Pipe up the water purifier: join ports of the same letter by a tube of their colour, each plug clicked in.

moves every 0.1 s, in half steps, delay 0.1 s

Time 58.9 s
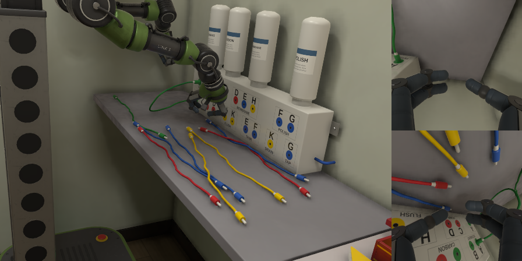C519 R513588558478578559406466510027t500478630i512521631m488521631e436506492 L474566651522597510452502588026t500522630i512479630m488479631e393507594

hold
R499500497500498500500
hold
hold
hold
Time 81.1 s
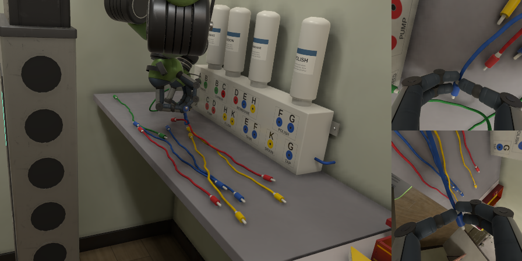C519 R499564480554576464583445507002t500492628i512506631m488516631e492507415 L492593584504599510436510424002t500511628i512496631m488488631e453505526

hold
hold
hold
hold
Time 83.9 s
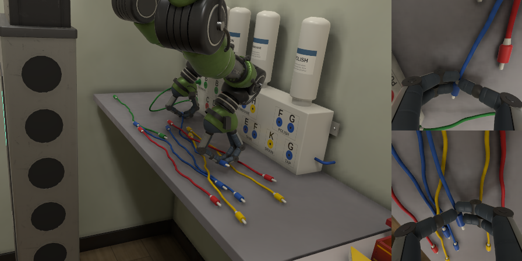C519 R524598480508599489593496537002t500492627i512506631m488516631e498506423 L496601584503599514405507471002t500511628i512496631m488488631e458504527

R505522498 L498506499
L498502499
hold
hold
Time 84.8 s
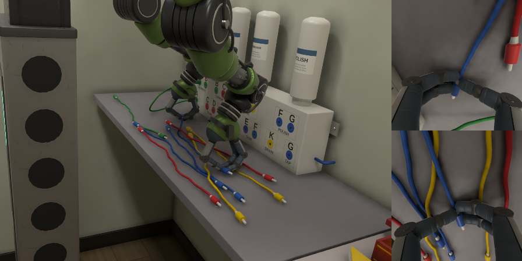C519 R526603480508599490592496538002t500492627i512506631m488516631e500505426 L496603584503599514404507473003t500512628i512495631m488488631e458504527

Rt500488503i500512501 Lt500508502i500488501m500494501
Rt500493502i500507501 Lt500505501i500493500
Lt500504501i500497500m500499500
Rt500500499
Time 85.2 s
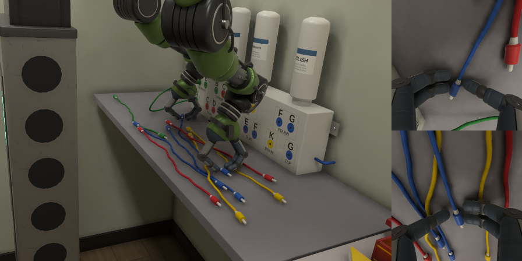C519 R526603480508599490592496538021t500480630i512518631m488518630e500505426 L496603584503599514404507473020t500518629i512482631m488482631e458504527

R498490499t500501500 L498484499
R500472500 L498456499
R503458497500498500500 L497428497501498498500
R511452496501496498500 L494414489503496495500t500499500
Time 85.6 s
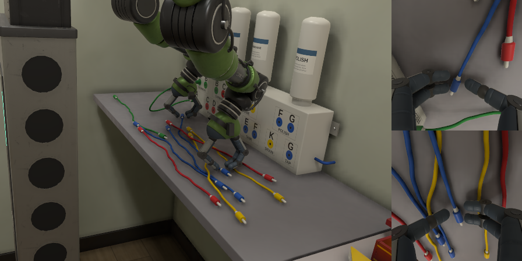C519 R526600480508599490592496538021t500481630i512519631m488518631e500506425 L496599584503599513404507473022t500521630i512481631m488482631e457504526

R521454492503492495500t500497500i500502500m500503500 L490420478503490493500t500501500i500498500m500497500
R535460490503486493500 L486436469502484490500
R552466487504480491500 L484458459502478490500
R566472486504474491500m500501500 L480484449503472493500m500499500
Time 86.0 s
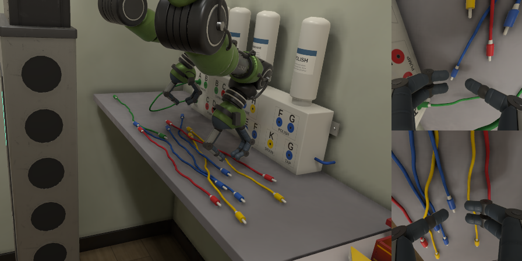C519 R530593479511599492590493543025t500478630i512520631m488521631e498506422 L494587581507599515406511468025t500522630i512480631m488480631e450506519

R576480484503472493500 L477506441502468496500
R582490485503470495500 L474520437501466498500
R578498483501472498500 L475524440500466500500
R569502484498474499500 L478524448500470500500
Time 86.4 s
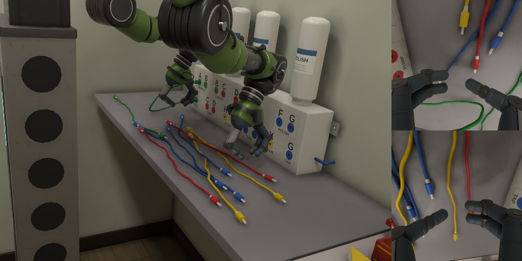C519 R543590477516599497582489557026t500478630i512521631m488521631e500506422 L491588571506598518414514451026t500522630i512479631m488479631e444507513

R554502488497480501500 L482518459500478500500
R537502491497486501500 L486514469498484499500
R522502495497490501500 L491508481498490499500
hold
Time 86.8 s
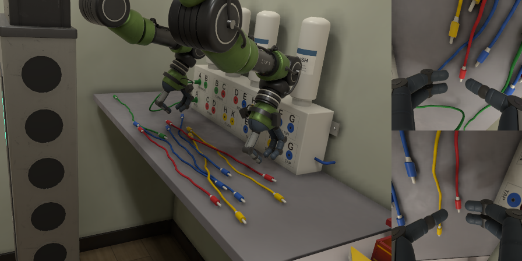C519 R552591475515599497575490566026t500478630i512521631m488521631e504505426 L488591565503598518421514441026t500522630i512479631m488479631e440507509

hold
R501500498
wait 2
R502520501499504502500t500503500i500497500m500497500 L496518500497506505500t500496500i500504500m500504500
R504540502498508504500t500504498i500497499m500497499 L492536498492514512500t500497499i500502500m500502500
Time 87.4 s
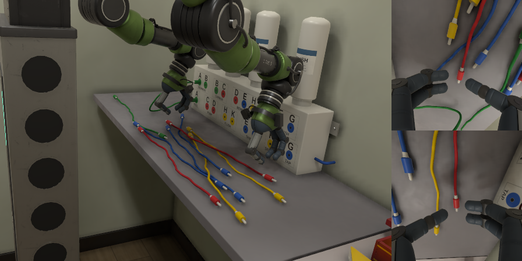C519 R553591475515599497574491567026t500478630i512521631m488521631e505505427 L488591564503598518422513439026t500522630i512479631m488479631e440507509

R505550504498508504500t500503500i500498500m500497500 L492548498491516514500t500493496i500505498m500505498
R503548503498506504500t500505498i500496499m500497499 L496546500492512512500t500498499i500501499m500501499
R501542503499504502500t500500501i500499500m500499500 L496540500t500495497i500504498m500504498
R498534499 L496532498498504504500t500501502i500500501m500501501
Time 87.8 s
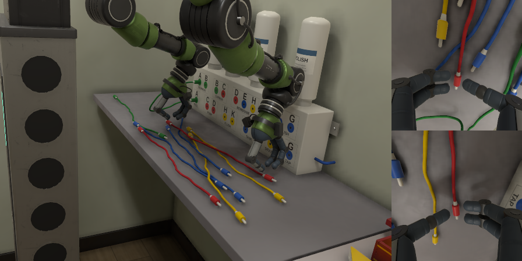C519 R553597476514599495576493564021t500481629i512518631m488518630e509503431 L487597564499599514417507444018t500517628i512483630m488482630e444507513

R497524497t500498501i500501500 L496524498t500498500i500502500m500502500
R497516497 L498518499t500503502i500499501m500499501
R499510497 Lt500501502
R500506500 Li500499501m500499501
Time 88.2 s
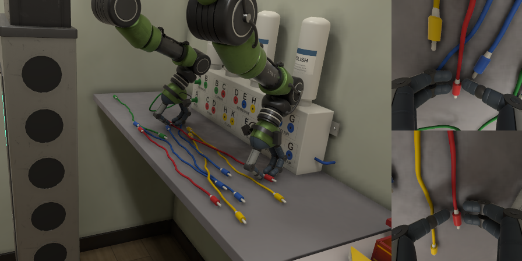C519 R553603476513599495577494563019t500481629i512518630m488517630e511502434 L486603564497599513416504446015t500516628i512484630m488484630e447506515

Lt500502502
Rt500503501i500496500m500496500 Lt500498502i500503501m500504501
Ri500495500 Lt500497501i500505500m500505500
Rt500503501m500496500 Lm500505500
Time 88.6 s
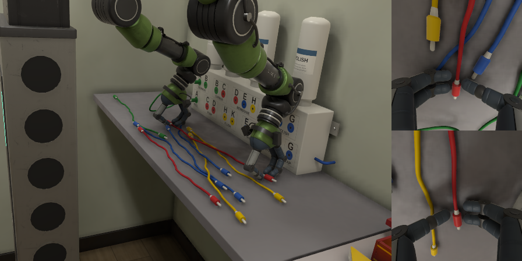C519 R553603476512599495577494563018t500482628i512517630m488517630e512502434 L486603564496599513416504446015t500515628i512484630m488484631e447506515

Rt500503501i500495500m500496500 Lt500496501i500505500m500505500
Rt500503501i500495500m500496500 Lt500501501i500505500m500500499
Ri500495500m500496500 Li500505500m500500499
Rt500497501i500495500m500501500 Li500505500
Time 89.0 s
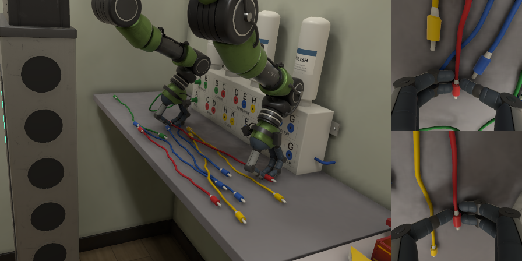C519 R553603476512599495577494563009t500486628i512511630m488513630e512502435 L486603564496599513416504446008t500513629i512489631m488487632e447506515

Ri500495500 Li500505500
Ri500495500 Li500505500
Ri500495500 Li500506500
R497504497i500495500
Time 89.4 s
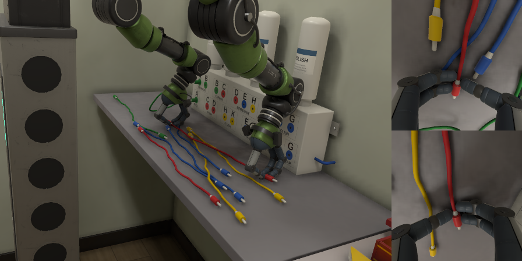C519 R554603476513599495577493563008t500485628i512506630m488513631e512502435 L487603564497599513416504446008t500514629i512492631m488487631e447506515

Ri500495500 Li500506499
Rt500501500i500499499m500498499 Li500506499
Rt500506497i500496497m500494497 Lt500496498i500504498m500504499
Rt500511494i500493494m500490495 Lt500491494i500507495m500507496
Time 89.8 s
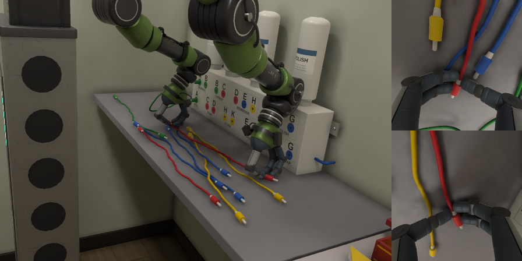C519 R554603476513599495577493563007t500485628i512503630m488514631e512502435 L487603564497599513416504446006t500514629i512495631m488487631e447506515

Rt500511494i500491495m500490495 Lt500486492i500510493m500510495
hold
Lt500489493
R497500497t500510495 Lt500490494m500510495
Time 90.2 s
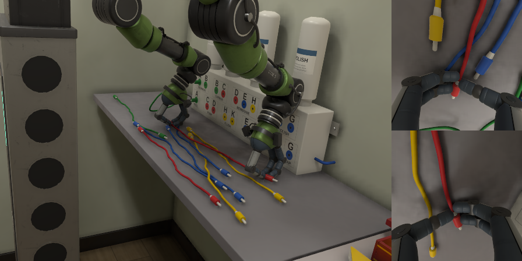C519 R554604476513599495577493563003t500487627i512503629m488511630e512502435 L487603564497599513416504446002t500511627i512496630m488488630e447506515

hold
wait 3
L495502496
R497496497 L495498496
R496480498 L496482494
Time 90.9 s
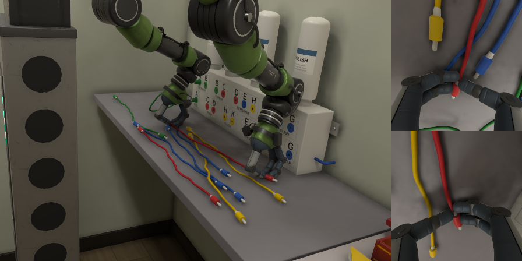C519 R554604476513599495577493563003t500487627i512503629m488512630e512502434 L487603564497599513416504446002t500511627i512496630m488488631e447506515

R496462500t500509496m500492496 L498464495
R496456500t500506497i500494497m500493497 L500458496t500491495i500509495m500509495
R497462501t500507497 L500462496t500494496i500507496m500507496
R498476499i500493496 L500476496
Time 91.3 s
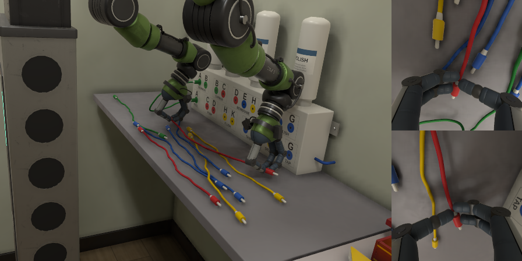C519 R553599476513599495577493563003t500487627i512503630m488511630e510503432 L487599564497599513416504446002t500511627i512496630m488488631e445507513

hold
hold
hold
L498498499
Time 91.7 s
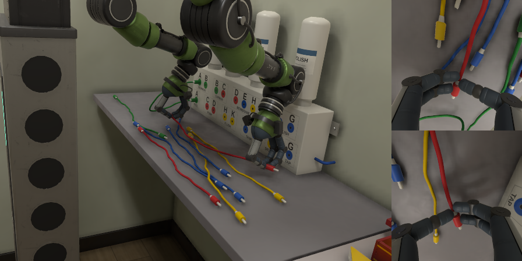C519 R553596476513599495577493563003t500487628i512503630m488511630e509503431 L487596564497599513416504446002t500511627i512496630m488488630e444507513

hold
R495482491505502494500 L496480494503500495500
R491450482512504484500 L494450484509498485500
R480428462515506476500 L490426469515498476500
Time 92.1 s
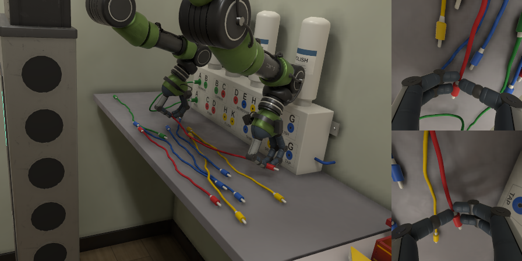C519 R553595476514599496577491563003t500487628i512503630m488511630e508504430 L487595563498599513416505446002t500511627i512496630m488488630e444507512

R469424439515512476500 L484422449516496474500
R458438414512516479500t500509495i500492495m500492496 L480436429514496480500t500492496i500508496m500508496
R449458395507522485500t500510494i500491494m500491495 L479458413508494488500t500490495i500509495m500509495
R445476384501524489500t500511493i500490494m500490494 L481476403503494495500t500489494i500510494m500510495
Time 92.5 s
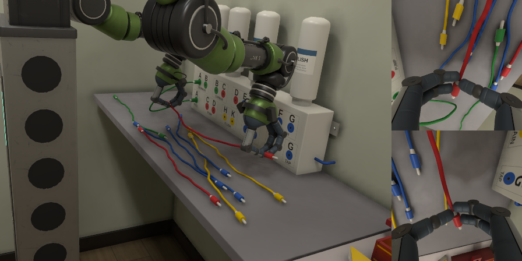C519 R549584466527596503579476556003t500487628i512503630m488511630e494507414 L485583555510597522419521445002t500511627i512496630m488488630e430506500

R444490379496528494500 L479490398501492498500
R443496376495528497500t500508496i500493496m500493496 L478496395498492499500
R440498373494528499500t500507496 L476500394497492501500
R440502373492528503500 L476502394496494505500
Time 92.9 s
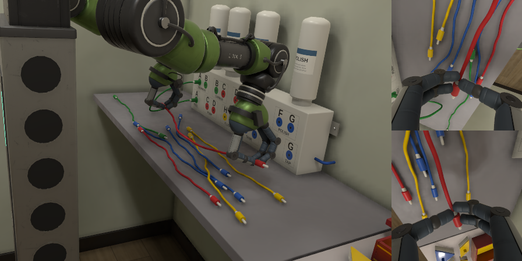C519 R540582446530595497586474544003t500487628i512503630m488511630e479505399 L482581538510597523422522442002t500511627i512496630m488488631e417503496

R442508378490526507500 L475510396492494507500
R449524391491524514500 L479524407490494511500
R458542406493520519500 L483542422487494514500
R469562428497514525500 L489562442486496516500
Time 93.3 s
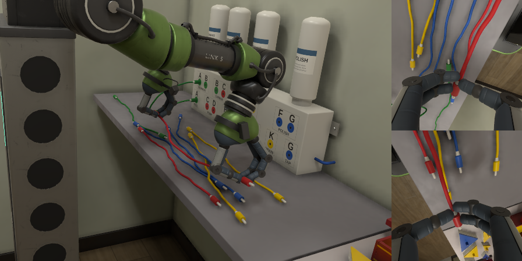C519 R531584426524596489593480532003t500487628i512503630m488511630e465501394 L478583521505598521423517439002t500511627i512496630m488488631e409501502

R479578451500508524500t500509495i500492495m500492496 L494578460484496515500
R489580471502504523500t500510494i500491494m500491495 L498582475488498512500
R496574485503502517500t500511493m500490494 L499574488491498509500
R498558495504502511500 L498558495
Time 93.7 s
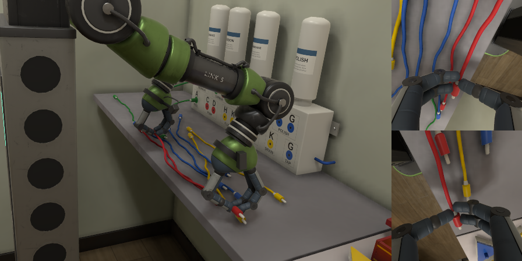C519 R527596418510599488596493527003t500487628i512503630m488511630e465502401 L477596514497599513423506436002t500511627i512496630m488488631e414503506

R499540497i500490494 L498540499
R500522500501500503500t500508496i500493496m500493496 L498522499t500491495i500509495m500509495
L500510500t500493496i500507496m500508496
Rt500509495i500492495m500491495
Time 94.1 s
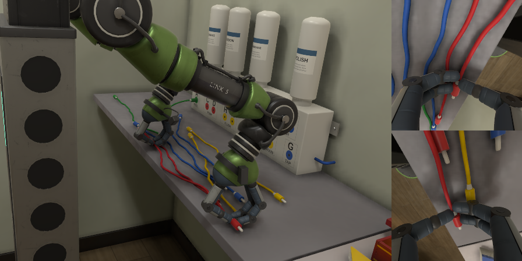C519 R527601417508599490596495526002t500487627i512502630m488511630e469503404 L477603514495599512423504436002t500511628i512496631m488488631e419504506

Rt500510494i500491495
Rt500511493m500490494
Rt500511494
Ri500491495
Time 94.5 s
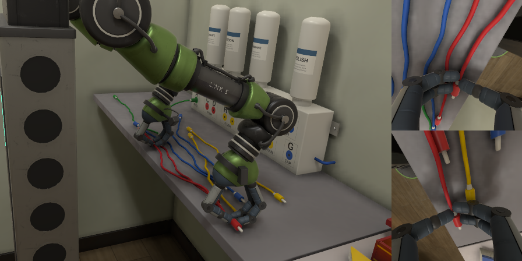C519 R527601417508599490596495526002t500488627i512502629m488511630e469503404 L477603514495599512423504436002t500511628i512496631m488488631e419504506

hold
hold
L502500501
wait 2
Rt500509495i500493496m500491495 Lt500494496i500505496m500506496
Rt500503498i500502499m500498497 Lt500500499i500497498m500501498
Rt500496502i500513501m500505500 Lt500506501i500488500m500496499
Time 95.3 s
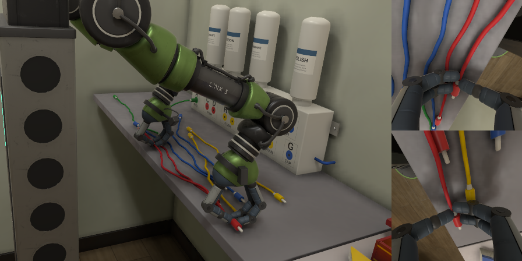C519 R527601417508599490596495526002t500488627i512502629m488511630e469503404 L477603514495599512423504436002t500511628i512496631m488488631e419504506

Rt500493502i500516501m500507500 Lt500508502i500486500m500494500
Rt500492503i500517503m500507501 Lt500508502i500487500m500494500
R498510499t500495501i500514503m500504500 Lt500504502i500493501
Ri500513505 L501500498t500501500m500498500
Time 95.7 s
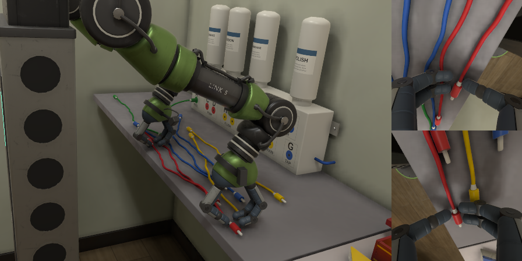C519 R527602417508599490596495527016t500482629i512512627m488517631e469503404 L477603514495599512423504436018t500518629i512484630m488483630e419504506

Ri500511505
R500494504i500509506 L503486503500502500500
R501468512498500499500 L504460515501504498500
R502450529499498497500i500506505 L509442533504510495500
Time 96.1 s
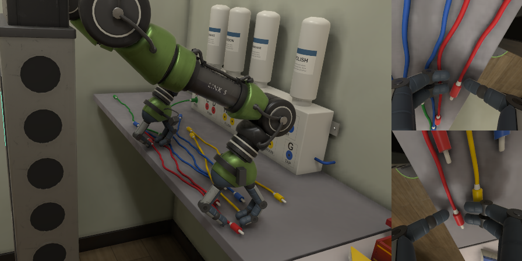C519 R527602417508599490596495527023t500480629i512521629m488519630e468503404 L477602514495599512423504436021t500519629i512481631m488481630e419504506

R499440550500496496500i500498501 L512438554506514492500
R498446572503496495500t500498500i500497498m500502500 L518446576507520490500t500503500i500498499m500498500
R496460589503494495500i500496497 L521460598507526490500
R497476602502494496500i500497498 L526474611506530492500i500498500
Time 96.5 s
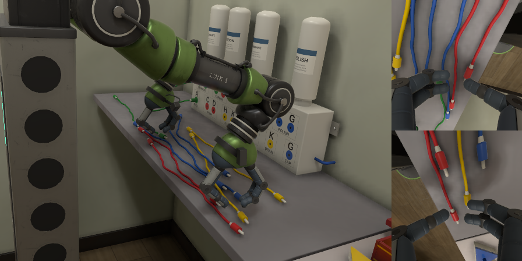C519 R527593424510599490596493528025t500480629i512524633m488519630e468503400 L479593522500599514419509442022t500520629i512481631m488481630e417503503

R497488611501492498500m500501500 L530484622504532495500
R497496616 L532492627503534499500
R497498616502492501500 L533494630502534505500
R496500617502492501500 L534496630500534509500
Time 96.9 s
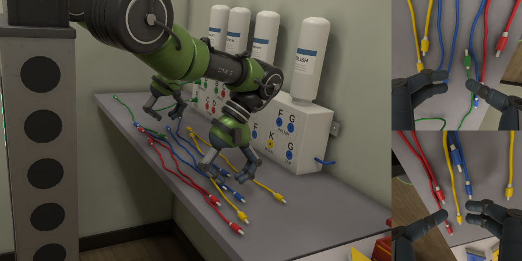C519 R526590439513599490594491531026t500478629i512521631m488520630e477504397 L483590539507599515412513455026t500522629i512479631m488479630e424505500

R496500617502492501500 L533496630499534511500
R497500616501494503500 L533496628499534513500
R497500611500494504500 L531498624499534511500
R497502602499494506500 L529502613500530509500
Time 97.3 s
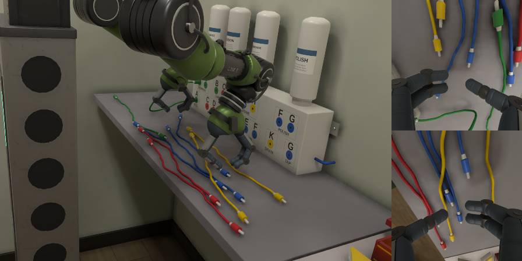C519 R526590461513599491593491536026t500478629i512521631m488521630e488506406 L489589563505599513403508475026t500522629i512479631m488479630e439507508

R497504587499494506500 L523506594502526505500
R498504565499496506500 L517508572501518503500
R499502541 L509510546502512501500
R498500523500498504500 L505510527502508501500
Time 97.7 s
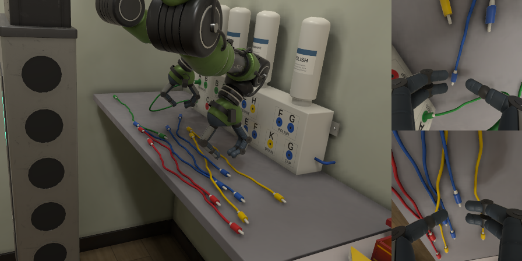C519 R526591477510599490592495539026t500478629i512521631m488521630e496507418 L493590580503599512401504491026t500522629i512479631m488479630e450506518

hold
hold
hold
hold
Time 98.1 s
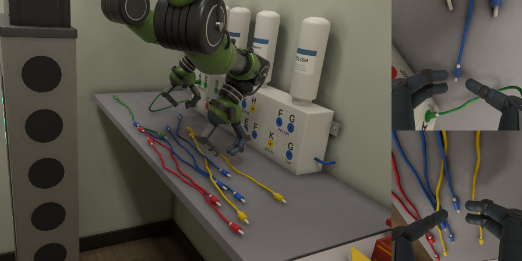C519 R525591480508599490592496540026t500478629i512521631m488521630e498506421 L494591583503599512400504494026t500522629i512479631m488479630e452506520

hold
L499498497
hold
R499500497 L497498497
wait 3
R498518495500488500500t500503500i500497500m500497500 L499518497500504500500t500497500i500503500m500503500
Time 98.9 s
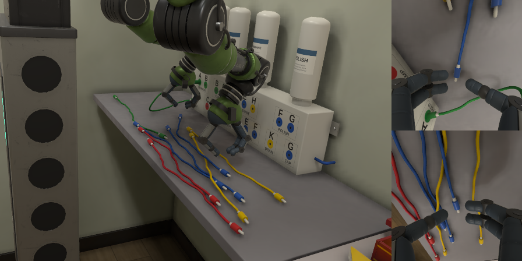C519 R525591480508599490592496540026t500478629i512521631m488521630e498506421 L494591583503599513400504494026t500522629i512479631m488479630e452506520

R499536493500476500500t500503498i500497499m500498499 L500536496500508500500t500497499i500503499m500502499
R498548490500472500500t500503500i500497500m500498500 L501546494500510500500t500497500i500503500m500502500
R499546493500476500500t500504498i500497499m500497499 L501546494500508500500t500496498i500503499m500503499
R498542495t500499501i500500501m500500501 L498540495t500501500i500500501m500500501
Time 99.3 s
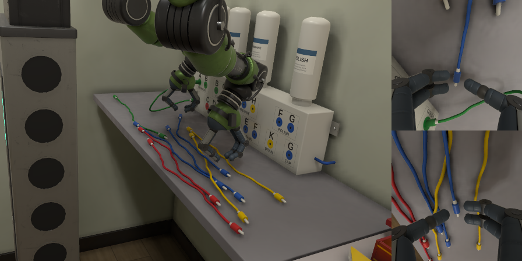C519 R525596479509599491587497548021t500481628i512519630m488519630e498506423 L494596583503599512400503498021t500520629i512481630m488481630e453505521

R497534497t500499501m500500501 L497534497t500500501m500500501
R499526497 L498526499
R499520497 L498518499t500500501
L499510497
